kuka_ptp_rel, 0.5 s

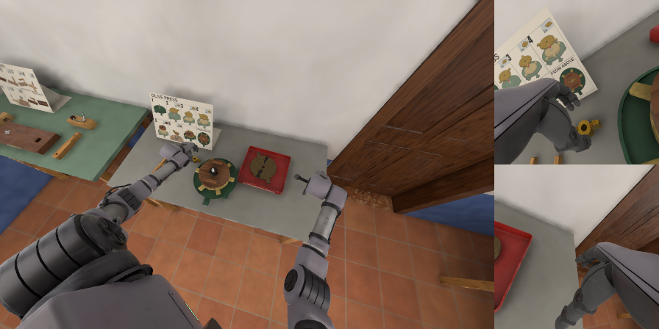R joints 34 -17 55 159 53 -168, 646 11 186, 0 0 -100, 100 0 0, 96, tips 15 -12 123, 26 105 124, 5 106 125, -16 106 122, -40 102 103. L joints -6 40 66 29 -30 27, 392 640 89, 3 -3 -100, -85 -53 -1, 57, tips 15 -11 124, 24 -82 125, 5 -83 125, -11 -40 66, -27 -38 59. Torso joints 703. Base. Camera 209 43 948, 36 32 -88, 66 -75 0

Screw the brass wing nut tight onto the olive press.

R: PTP_REL {A1 -0.05, A2 0.00, A3 0.07, A4 0.01, A5 0.03, A6 -0.03}
L: PTP_REL {A1 6.99, A2 -1.07, A3 -11.01, A4 11.16, A5 2.29, A6 -20.24}
L: GRIP(56.7)
